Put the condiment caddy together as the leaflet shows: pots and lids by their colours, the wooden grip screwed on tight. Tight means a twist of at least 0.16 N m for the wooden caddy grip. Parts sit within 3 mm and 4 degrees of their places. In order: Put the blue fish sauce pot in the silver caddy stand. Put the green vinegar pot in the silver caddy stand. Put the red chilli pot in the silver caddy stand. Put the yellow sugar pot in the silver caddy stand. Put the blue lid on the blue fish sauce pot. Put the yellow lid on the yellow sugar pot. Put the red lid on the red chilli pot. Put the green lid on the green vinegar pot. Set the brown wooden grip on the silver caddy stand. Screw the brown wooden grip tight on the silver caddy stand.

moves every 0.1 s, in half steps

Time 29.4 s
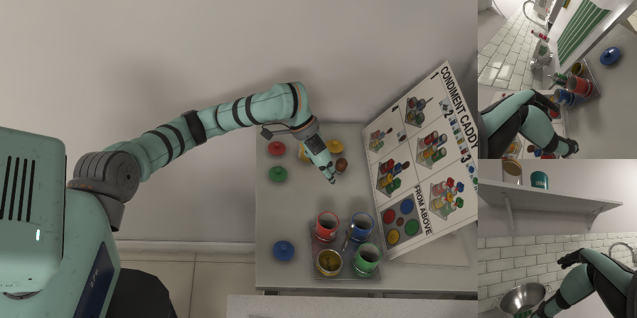C550 R517635246574551544565463434081t513490603i518589604m503589605e415608194 L545690398529594517448501585038t513495604i512426605m505464562e465688429

L491502599503478501500e466498518
L491500601503478501500e472496516
L491502599502480499500e475498512
L492508596502478499500e478502509
L492516587503478501500e483506505
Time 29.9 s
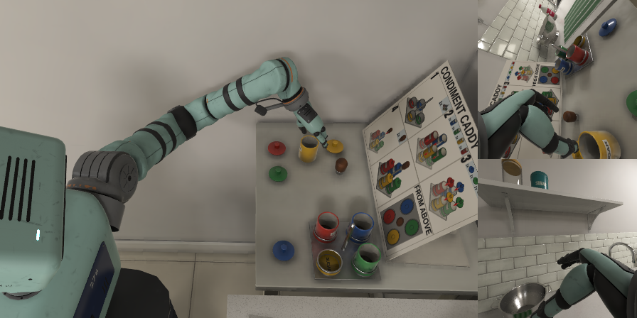C550 R517635246574551544565463434081t513490603i518589604m503589605e415608194 L543692426525594522432500573038t513495604i512426605m505464562e457687434

L494528559503482501500
L497530529502486499500
L498520512
hold
hold
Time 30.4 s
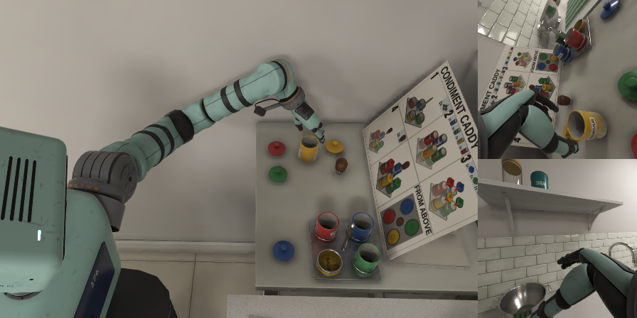C550 R517635246574551544565463434081t513490603i518589604m503589605e415608194 L543698432523594525426500568038t513495604i512426605m505464562e454691433

hold
L497520499
L497544499
L497548499500498500500
L497538499t500498500i500503500
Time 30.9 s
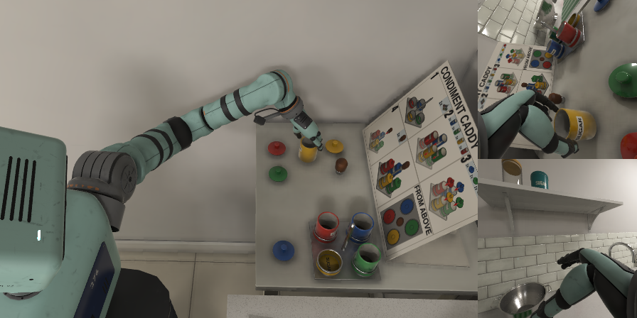C550 R517635246574551544565463434081t513490603i518589604m503589605e415608194 L543707432523594525426500567038t513495604i512426605m505464562e453695431

L497522499500500500500t500495500i500505500
L497508499i500505500
Lt500496500i500505500
Lt500496500i500505500
Lt500496500i501500500
Lt500495500i501505500
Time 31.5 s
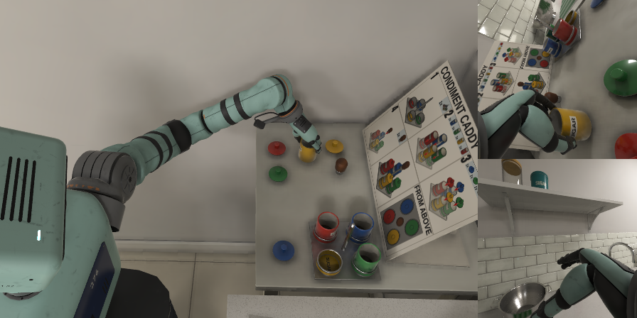C550 R517635246574551544565463434081t513490603i518589604m503589605e415608194 L543709432523594525426500567030t513490605i513431605m505464562e452697430

Lt501486498i502514498m500500498
Lt501478496i502524495m500500497
Lt502476495i502525494
L498490496t502475495i502526494m500500497
L498466490m500500497e510488503
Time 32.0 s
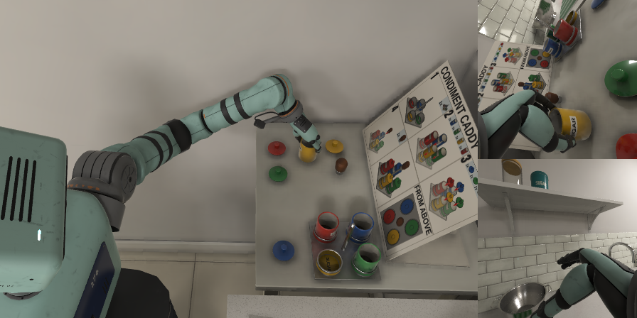C550 R517635246574551544565463434081t513490603i518589604m503589605e415608194 L543708432522594525426500567028t513489605i513434605m505463559e452697431

L497444477
L500440448t502474494m500500497
L503446421
L503460406e523484499
L504472399m500500498e529490492
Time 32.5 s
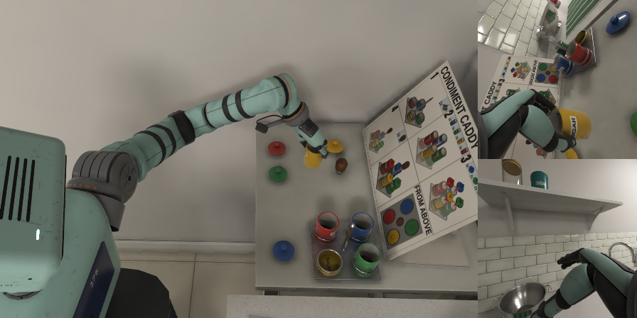C550 R517635246574551544565463434081t513490603i518589604m503589605e415608194 L543695414522594526426499567027t513489605i512434605m505463555e456690432

L503476397e533488491
L503476397e539486489
L503476397m500499499e546484486
L503476397e550484480
L503476397e556484473
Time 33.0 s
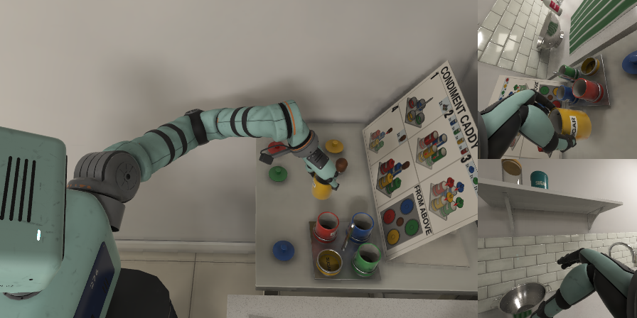C550 R517635246574551544565463434081t513490603i518589604m503589605e415608194 L545690386522594526426499567028t513489605i512434605m505462553e468686429

L503476397e560482467
L503476397e562482462
L503476397e564484455
L503484397e562488447
L501496402e555498443
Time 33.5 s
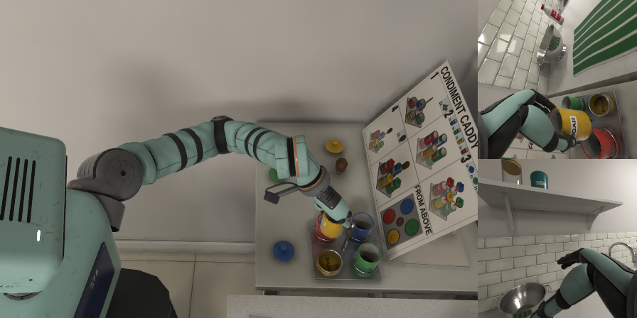C550 R517635246574551544565463434081t513490603i518589604m503589605e415608194 L546686358522594526426499567028t513489605i512434605m505462553e484681417

L500528426e531524453
L500560452
L498566479
L497550497
L496526502
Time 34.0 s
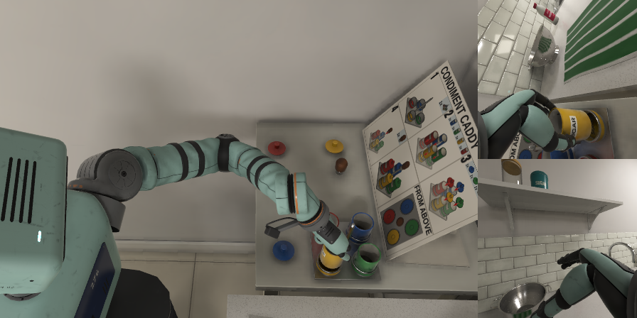C550 R517635246574551544565463434081t513490603i518589604m503589605e415608194 L546700349522594525426500567028t513489605i512434605m505462553e486690410

hold
hold
hold
L498502501
L498508501
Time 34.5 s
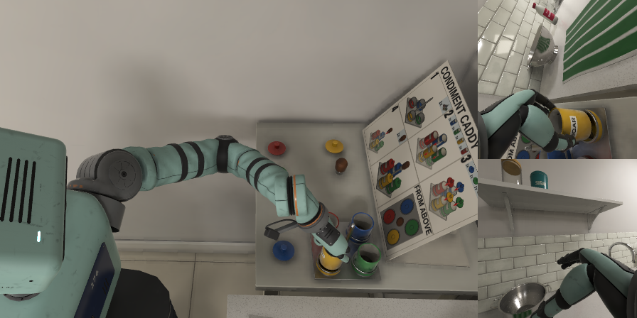C550 R517635246574551544565463434081t513490603i518589604m503589605e415608194 L546701349523594525426500567028t513489605i512434605m505462553e485691410

L498510501
L498512501t500475494
L498516501
L496520502
L496518500
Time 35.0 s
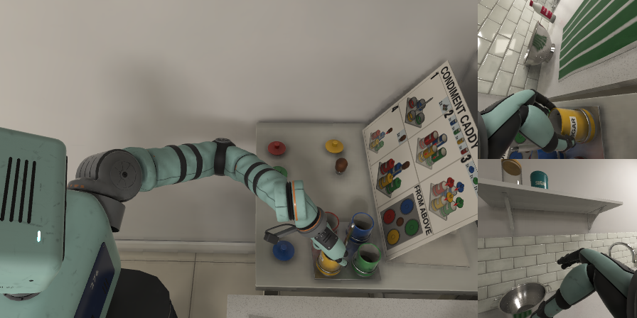C550 R517635246574551544565463434081t513490603i518589604m503589605e415608194 L546706349523594525426500567028t512489604i512434605m505462553e483694410

L497512499
L498506501
hold
hold
Lt501487498i501513498
L498496501t501500500i500501500
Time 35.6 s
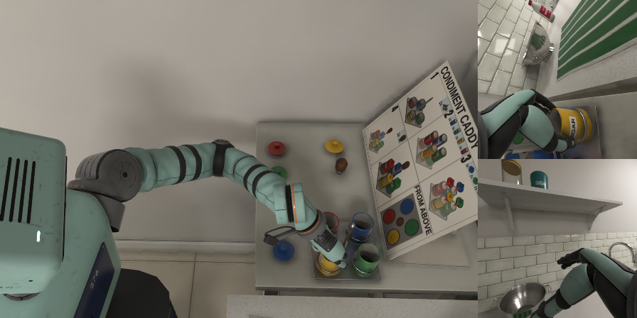C550 R517635246574551544565463434081t513490603i518589604m503589605e415608194 L546708349523594525426500567029t512489604i512433605m505462553e482695410

Lt500501500i500499500
Lt500501500i500498500
Lt500501500i500498500
L498492501t500502500i500498500
L498470501t500506500i500494500m500501503e511490495
L494444500t500505500i500496500m500501506e518474497
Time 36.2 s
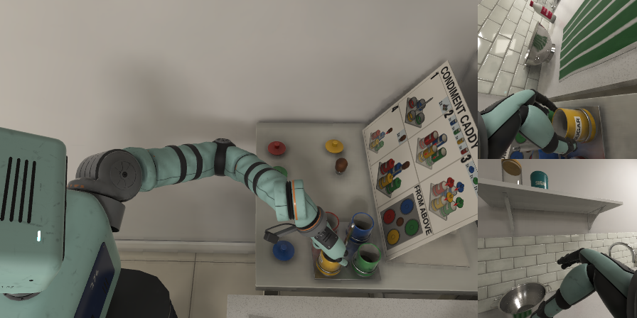C550 R517635246574551544565463434081t513490603i518589604m503589605e415608194 L546703349523594525426500567036t512494604i512427605m505463555e483694410

L474432506t501503500m500501506
L452436515t501496500i501503500m500500507
L430474524t501490500i501509500m500500504
L415512530t500488500i500512500
L415536530t500489500i500512500e438520545
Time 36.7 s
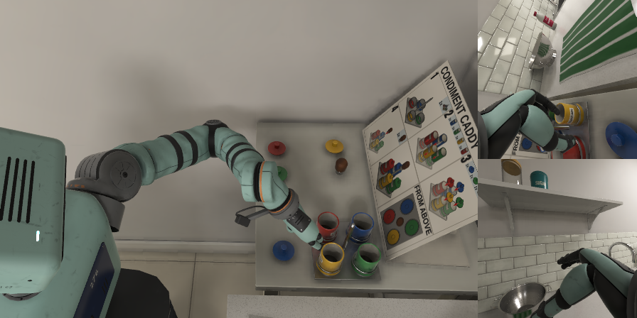C550 R517635246574551544565463434081t513490603i518589604m503589605e415608194 L530697355524594525426501567024t513486605i513436605m505464562e479687420

L426544526t500491500e438530534
L450546516t500493500i500505500
L475540508t500497500i500504500
L488522503t500501500i500501500
Lt500494499i501508499
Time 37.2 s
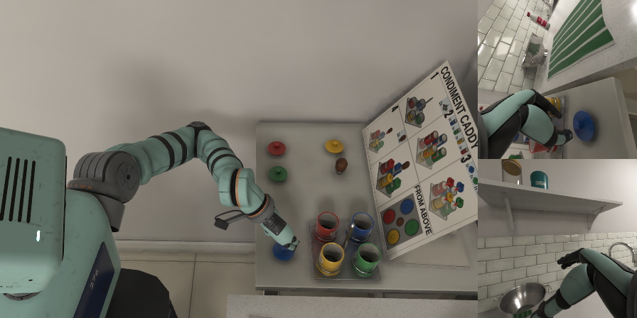C550 R517635246574551544565463434081t513490603i518589604m503589605e415608194 L521707358523594525426500567014t513480605i513443605m505464562e467694425

Lt500498500i500501500
Lt500494499i500506499
Lt500501500i500497500
Li500498500
L498498501
hold
L498498501
hold
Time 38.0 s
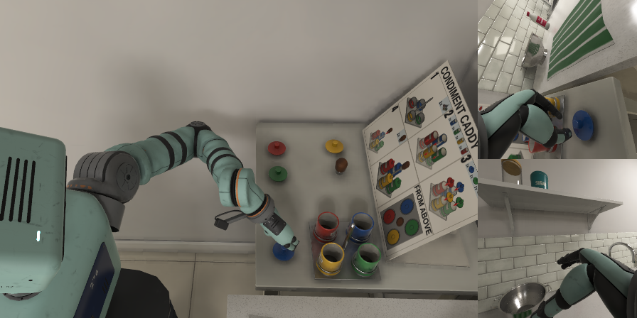C550 R517635246574551544565463434081t513490603i518589604m503589605e415608194 L521707358523594525426500567011t513477604i513445605m505464562e467694425

hold
L498514501
L498530501
L498532501
L498528501t500498500i500501500
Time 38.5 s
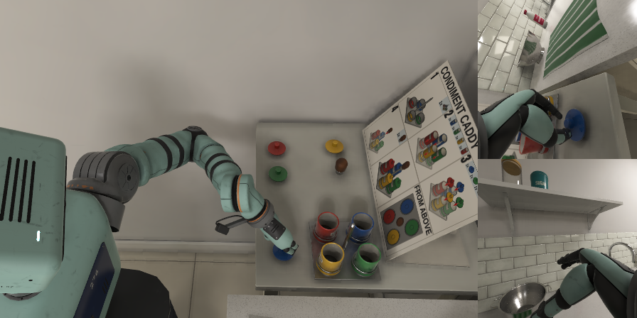C550 R517635246574551544565463434081t513490603i518589604m503589605e415608194 L521713358523594525426500567011t513478604i513445605m505464562e464697424

L498518501t500495500i500504500
hold
L497498499t500496500i500504500
L497498499t500496500i500504500
Lt500501500i500501500
L498492501t500496499i500504499e501504497
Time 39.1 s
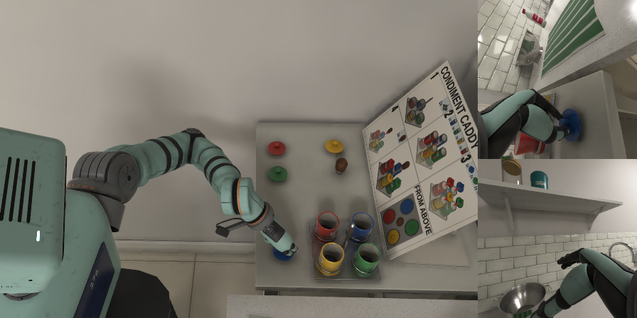C550 R517635246574551544565463434081t513490603i518589604m503589605e415608194 L521715358523594525426500567004t513473605i513448606m505464562e462699424

L501464502t501492497i501508497m500500498e515484500
L507436506t501488496i502511496m500500497e533458508
L522418517e538442513
L537416528t501489497m500500497e533442512
L555432540e523458508
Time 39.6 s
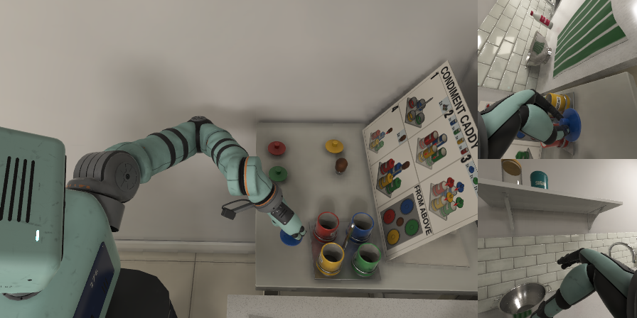C550 R517635246574551544565463434081t513490603i518589604m503589605e415608194 L526699362522594525426500567002t513472604i513450605m505463559e470688426

L570454549m500500497e519480499
L583466544i502511496e526492485
L591470532e541494473
L594474514m500500498e553494459
L594480498e560494450
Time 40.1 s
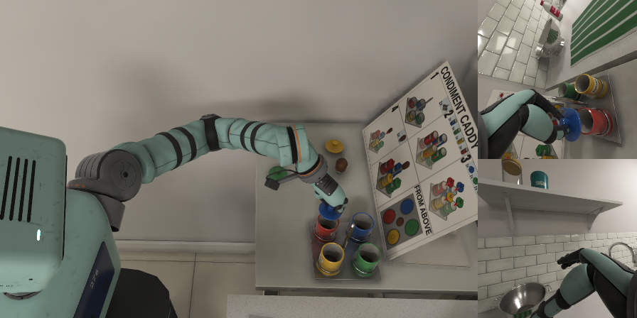C550 R517635246574551544565463434081t513490603i518589604m503589605e415608194 L549690371522595524426500567002t513472604i514450605m506463556e479684421

L591496489e555502443
L578516485m500499498
L547530489
L517534495
L502520499
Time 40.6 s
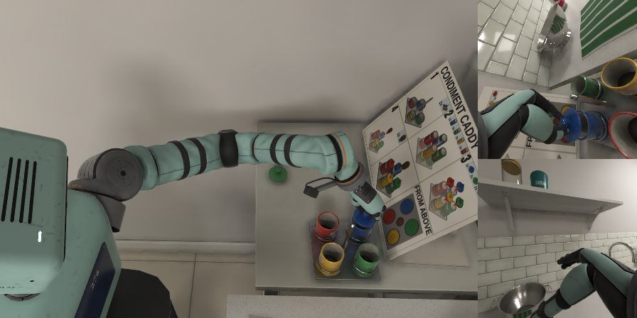C550 R517635246574551544565463434081t513490603i518589604m503589605e415608194 L567695369522594525426499567003t513472604i514450605m506462553e487686411

hold
L497498499
hold
hold
hold
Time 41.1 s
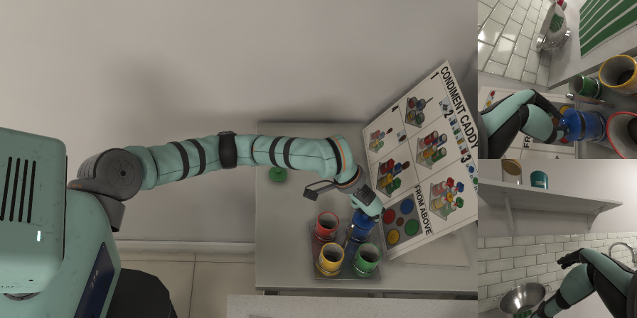C550 R517635246574551544565463434081t513490603i518589604m503589605e415608194 L567696369523594525426500567003t513472604i514450605m506462553e487687410

L498500501
L499504503
L499508503
L498512501
L497512499
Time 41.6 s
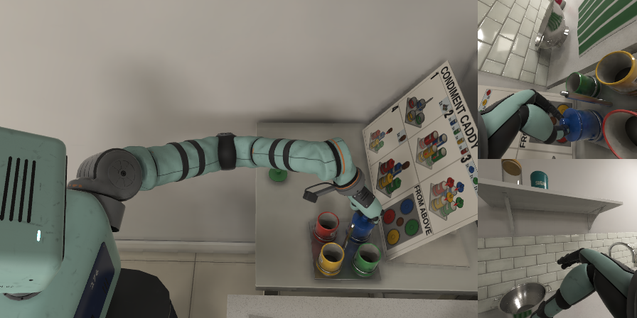C550 R517635246574551544565463434081t513490603i518589604m503589605e415608194 L567699369523594525426500567003t513472604i514450605m506462553e486688410

L497508499
L498502501
Lt502488496
L498500501
hold
Lt502491498i501508498
L498498501t501497499i500503499
Lt500501500i500499500
L498498501t500501500i500499500
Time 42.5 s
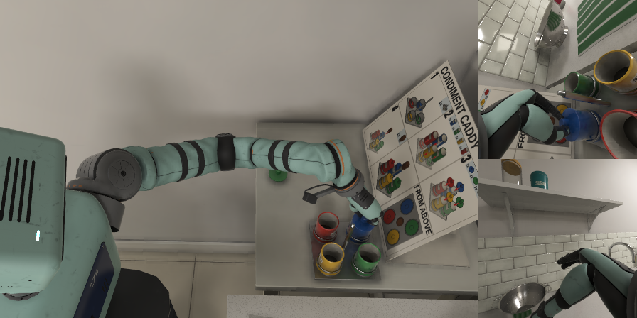C550 R517635246574551544565463434081t513490603i518589604m503589605e415608194 L567699369523594525426500567005t513473604i514449605m506462553e486689410

L498492501t500502500i500498500
L497468503500498500500t500502500i500498500
L497446510500496500500t500503500i500498500
L494456543500494500500m500500502
L492478581500494500500t500502500i499498500m500501505e477492533
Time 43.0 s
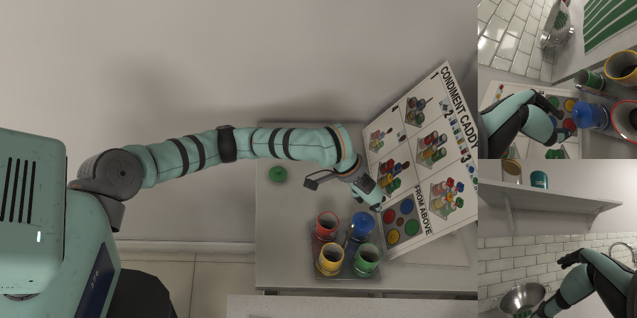C550 R517635246574551544565463434081t513490603i518589604m503589605e415608194 L567691376522594526424500565009t513476604i514446605m506462554e487684413

L491500601500494500500m500501506
L492512607500494500500m500501506
L492514607502494499500m500501503
L491514605502492499500i500499500m500500502
L490512603502492499500m500500502e468504522
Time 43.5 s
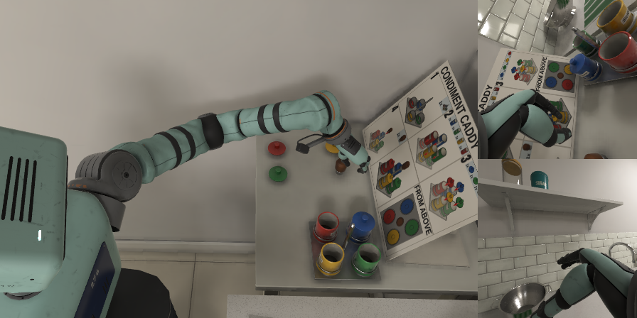C550 R517635246574551544565463434081t513490603i518589604m503589605e415608194 L565695405520594527420500560010t513477604i513444605m506464561e476684423

L489512601502494499500
L490514603502494499500
L492514603502494499500
L491516601502494499500
L492520592502492499500
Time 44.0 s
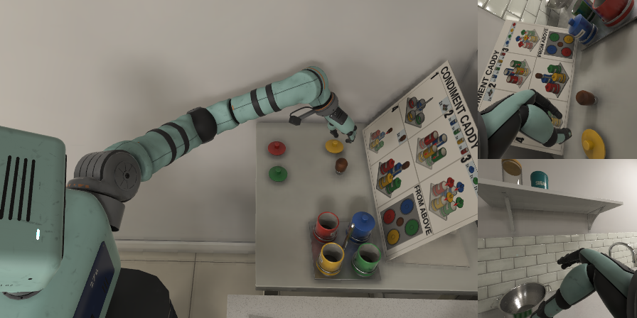C550 R517635246574551544565463434081t513490603i518589604m503589605e415608194 L563700434519594528417500556010t513477604i513444605m506464562e470684428

L494532561
L496538528502496499500
L496524506
L497506499
hold
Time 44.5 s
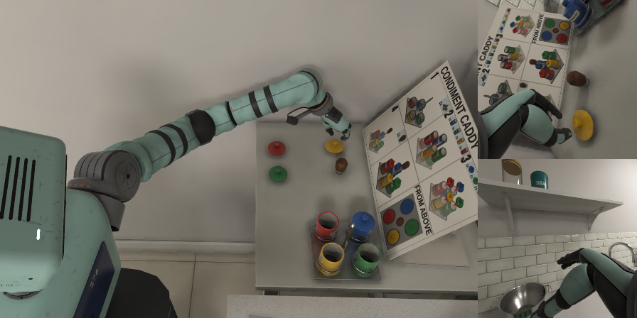C550 R517635246574551544565463434081t513490603i518589604m503589605e415608194 L563707440519594529416500554010t513477604i513444605m506464562e468686428

hold
hold
hold
L498494496
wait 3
L497512499
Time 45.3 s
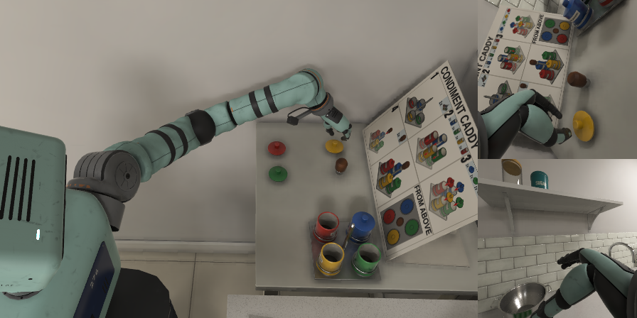C550 R517635246574551544565463434081t513490603i518589604m503589605e415608194 L563707439519594529416500553010t513477604i513444605m506464562e468686428

L496528502
L496532502
L497526499t500498500i500502500
L497514499t500495500i500504500
L497504499i500504500
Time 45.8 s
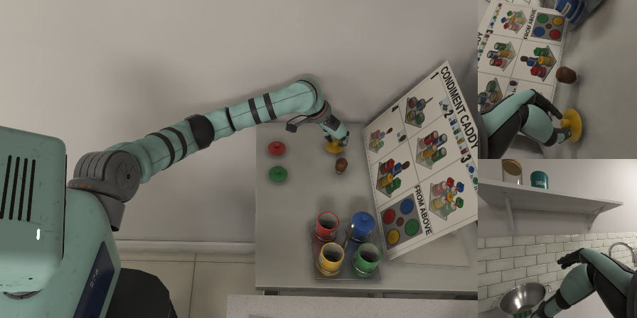C550 R517635246574551544565463434081t513490603i518589604m503589605e415608194 L563714440519594529416500553008t513475604i513445605m506464562e467689427

Lt500496500i500505500
Lt500496500i500505500
Lt500500499i500501500
L498492496t500496498i500505498m500499499
L494466490t501491497i502509497m500500498e505494502
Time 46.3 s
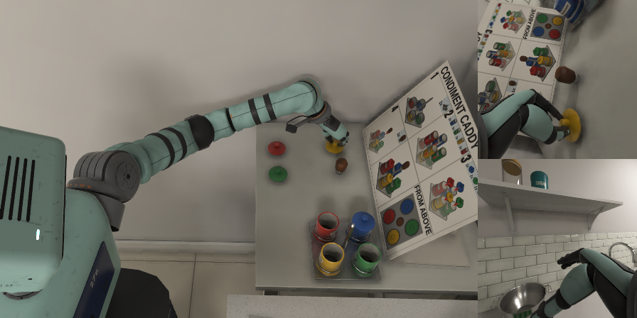C550 R517635246574551544565463434081t513490603i518589604m503589605e415608194 L563714440519594529416500553004t513473604i513448605m506464562e467689427

L488438477t501488496i502511496m500500497
L479428453
L469434429t501489497m500500497
L462450412m500500497
L462464406
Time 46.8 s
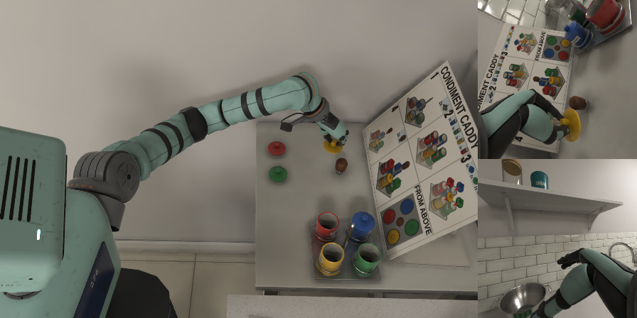C550 R517635246574551544565463434081t513490603i518589604m503589605e415608194 L557699425519593530415500553002t513471604i513449605m506464558e463686431

L463474403m500500497e493498505
L463480398499500503500e502498499
L467480397e512492497
L473478397m500500498e523488493
L479480394e537488485
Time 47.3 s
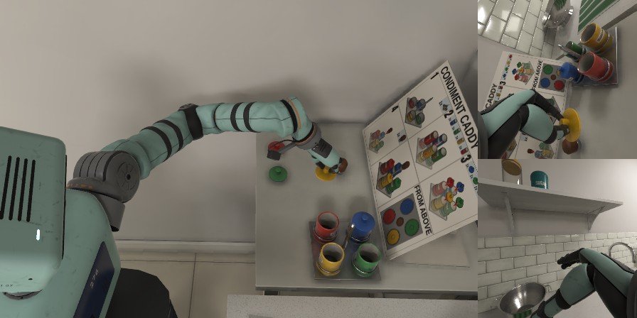C550 R517635246574551544565463434081t513490603i518589604m503589605e415608194 L548693398519593530415500553002t513471604i513449605m506464555e465684431

L485480394
L491480393m500499499
L498478393
L501482392e570494448
L502486393e568500438
